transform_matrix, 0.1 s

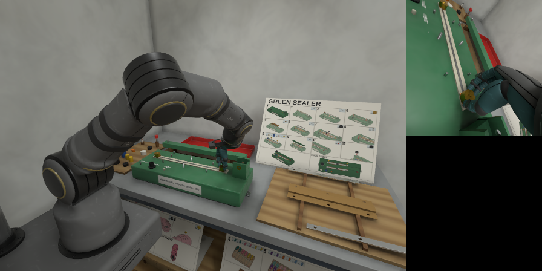R 447 -168 82, -1 -1 -100, 78 63 -1, 16, tips 11 24 104, 20 53 105, 5 52 105. Base. Camera -162 -403 437, 84 43 -34, 44 -90 -3
matrix: -0.625 0.780 -0.007 0.447 0.780 0.625 -0.009 -0.168 -0.002 -0.011 -1.000 0.082; gripper: 0.016; thumb: 0.011 0.024 0.104; index: 0.020 0.053 0.105; middle: 0.005 0.052 0.105
base: 0.000 0.000 0.000

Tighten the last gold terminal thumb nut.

matrix: -0.073 0.997 -0.010 0.446 0.997 0.073 -0.003 -0.166 -0.002 -0.010 -1.000 0.081; gripper: 0.001; thumb: 0.015 0.044 0.096; index: 0.019 0.044 0.102; middle: 0.004 0.044 0.101
